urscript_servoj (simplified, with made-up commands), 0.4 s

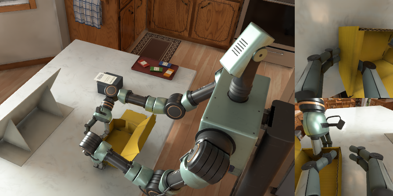R joints 39 -11 53 55 -88 4, 598 72 1019, -5 89 -45, 100 5 0, 31, tips 0 -27 144, 12 21 146, -12 21 145. L joints 21 -7 91 16 -110 99, 519 109 946, 0 -37 -93, 1 -93 37, 6, tips 0 7 144, 12 -16 145, -12 -15 145. Torso joints 814. Base. Camera 58 787 2073, 27 -69 -67, -91 -41 4
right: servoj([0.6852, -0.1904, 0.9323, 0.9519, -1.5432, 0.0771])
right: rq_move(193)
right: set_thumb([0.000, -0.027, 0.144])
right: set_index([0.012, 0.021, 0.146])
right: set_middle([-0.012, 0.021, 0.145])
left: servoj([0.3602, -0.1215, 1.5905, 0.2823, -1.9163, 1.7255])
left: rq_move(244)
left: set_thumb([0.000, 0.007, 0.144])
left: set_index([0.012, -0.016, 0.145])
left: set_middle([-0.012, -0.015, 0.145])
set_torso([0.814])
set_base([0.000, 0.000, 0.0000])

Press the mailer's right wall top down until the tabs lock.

right: servoj([0.7082, -0.2463, 0.8975, 0.8912, -1.5245, 0.0769])
right: rq_move(184)
right: set_thumb([0.000, -0.027, 0.145])
right: set_index([0.012, 0.025, 0.147])
right: set_middle([-0.012, 0.026, 0.146])
left: servoj([0.3602, -0.1202, 1.5904, 0.2865, -1.9160, 1.7265])
left: rq_move(255)
left: set_thumb([0.000, -0.010, 0.135])
left: set_index([0.012, 0.001, 0.138])
left: set_middle([-0.012, 0.004, 0.137])
set_base([0.000, 0.000, 0.0001])
